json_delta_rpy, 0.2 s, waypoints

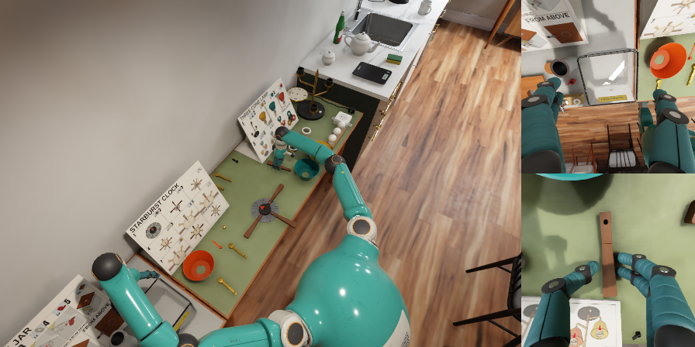R 658 -412 28, 0 1 -100, -29 96 1, 26, tips 0 -22 146, 12 22 147, -12 22 147. L 519 480 291, 0 0 -100, 0 -100 0, 126, tips 0 75 145, 12 -74 147, -12 -74 147. Base. Camera 34 411 1298, 41 -44 -80, -73 -68 0

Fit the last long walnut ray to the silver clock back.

{"right": {"position": {"x": -0.4, "y": -0.2, "z": -8.3}, "rotation": {"roll": 0.0, "pitch": -0.1, "yaw": 0.0}, "grip": 0.13, "thumb": {"thumb_x": 0.0, "thumb_y": 5.9, "thumb_z": 0.0}, "index": {"index_x": 0.0, "index_y": -4.9, "index_z": 0.0}, "middle": {"middle_x": 0.0, "middle_y": -4.9, "middle_z": 0.0}}, "left": {"position": {"x": -0.2, "y": -0.1, "z": -0.2}}, "base": {"forward": 0.0, "left": -0.2, "turn_left": 0.0}}
